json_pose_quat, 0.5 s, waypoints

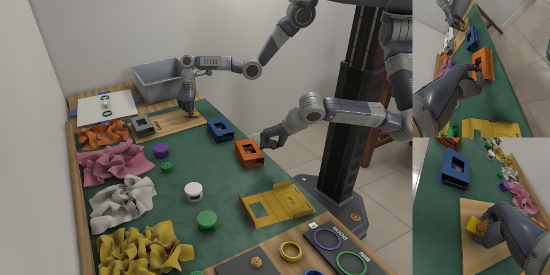R 548 -398 845, 0 0 -100, 63 78 0, 21, tips 15 22 124, 16 72 125, 7 44 67, -10 40 60, -21 40 54. L 505 119 892, 25 9 -96, -10 99 7, 0, tips 33 -78 95, 28 -110 121, 5 -40 64, -10 -37 59, -22 -38 54. Base. Camera 1084 711 1523, -40 -73 -56, -85 52 -6
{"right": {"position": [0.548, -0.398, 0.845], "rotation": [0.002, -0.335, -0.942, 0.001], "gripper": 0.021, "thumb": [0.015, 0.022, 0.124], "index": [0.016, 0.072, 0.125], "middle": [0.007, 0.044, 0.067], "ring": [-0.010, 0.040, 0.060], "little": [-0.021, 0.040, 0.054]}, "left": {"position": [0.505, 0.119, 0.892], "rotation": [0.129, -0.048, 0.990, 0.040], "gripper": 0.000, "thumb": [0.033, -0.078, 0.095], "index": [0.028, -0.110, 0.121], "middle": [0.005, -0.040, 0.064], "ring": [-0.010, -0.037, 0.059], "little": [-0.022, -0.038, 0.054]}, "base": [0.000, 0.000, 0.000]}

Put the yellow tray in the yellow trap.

{"right": {"position": [0.546, -0.365, 0.895], "rotation": [-0.001, -0.418, -0.908, -0.002], "gripper": 0.006, "thumb": [0.016, 0.035, 0.121], "index": [0.017, 0.058, 0.122], "middle": [0.007, 0.045, 0.063], "ring": [-0.011, 0.042, 0.056], "little": [-0.021, 0.042, 0.051]}, "left": {"rotation": [0.129, -0.048, 0.990, 0.039], "thumb": [0.033, -0.078, 0.094], "index": [0.029, -0.109, 0.122], "middle": [0.005, -0.041, 0.064], "ring": [-0.010, -0.038, 0.059]}}
